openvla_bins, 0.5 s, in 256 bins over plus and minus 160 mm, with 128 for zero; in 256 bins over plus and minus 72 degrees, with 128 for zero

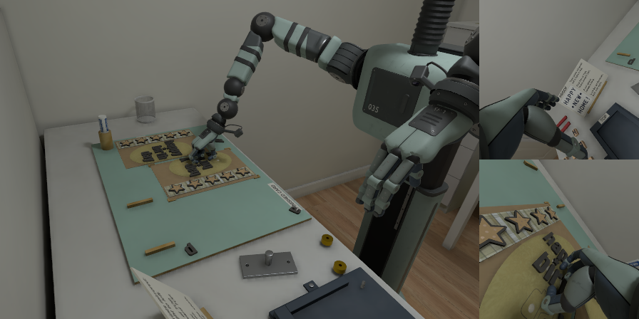R -125 10 1102, -4 86 50, -86 22 -45, 22, tips 13 16 91, 13 63 92, 5 37 59, -9 34 52. L 200 39 422, -5 86 51, 87 -21 44, 81, tips 13 10 103, 18 -89 104, 3 -89 105, -11 -90 102. Base. Camera 584, 5 -86 -50

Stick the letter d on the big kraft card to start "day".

129 135 92 128 127 127 66 128 128 128 128 128 128 128 128 129 128 128 129 128 128 128 128 128 128 255 128 128 128 128 128 128 128 128 128 128 128 128 128 128 128
